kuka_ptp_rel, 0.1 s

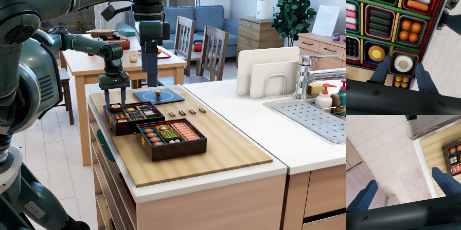R joints -21 135 45 98 -47 97 -143, 391 -274 359, 0 0 -100, 0 100 0, 110. L joints 82 82 -86 131 -94 88 -30, 324 318 78, 1 0 -100, -98 -18 -1, 49. Torso joints 381. Base. Camera 299 -1109 590, 16 92 -37, 99 -17 0

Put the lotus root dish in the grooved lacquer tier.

L: GRIP(63.7)
